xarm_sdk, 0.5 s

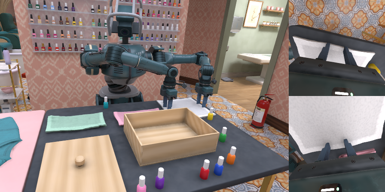R 356 166 16, 1 0 -100, 100 0 1, 44. L 355 395 16, 0 0 -100, 100 0 0, 44. Base. Camera 1228 -307 457, -87 33 -36, 33 94 6
right.set_servo_cartesian([356.1, 166.3, 15.8, 179.6, -0.1, 89.7])
right.set_gripper_position(340)
left.set_servo_cartesian([355.1, 395.3, 15.8, -179.8, -0.1, 89.8])
left.set_gripper_position(339)
base.move(0.0, 0.0, 0.0)

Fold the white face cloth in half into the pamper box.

right.set_servo_cartesian([355.3, 166.6, 13.8, 179.6, -0.3, 90.2])
right.set_gripper_position(191)
left.set_servo_cartesian([355.2, 395.3, 13.7, -180.0, -0.1, 90.3])
left.set_gripper_position(193)
